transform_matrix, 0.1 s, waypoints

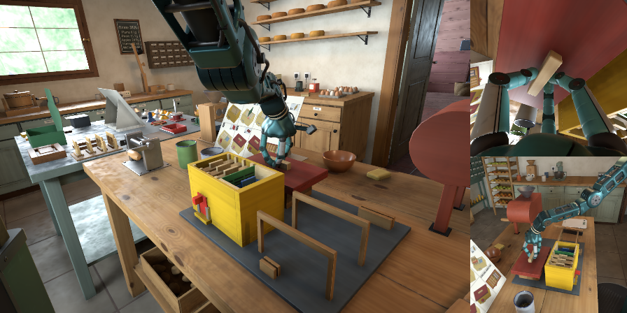R 407 492 118, -6 12 -99, -90 -43 1, 11, tips 0 -29 152, 5 3 152, -6 4 152. Base. Camera 122 -202 429, 21 91 -36, 97 -25 -6
matrix: 0.425 -0.903 -0.063 0.407 -0.895 -0.430 0.118 0.492 -0.134 0.006 -0.991 0.118; gripper: 0.011; thumb: 0.000 -0.029 0.152; index: 0.005 0.003 0.152; middle: -0.006 0.004 0.152
base: 0.000 0.000 0.000

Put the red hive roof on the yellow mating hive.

matrix: 0.420 -0.906 -0.061 0.408 -0.897 -0.424 0.121 0.492 -0.135 0.003 -0.991 0.118; gripper: 0.010; thumb: 0.000 -0.016 0.147; index: -0.012 -0.006 0.141; middle: 0.009 -0.005 0.141
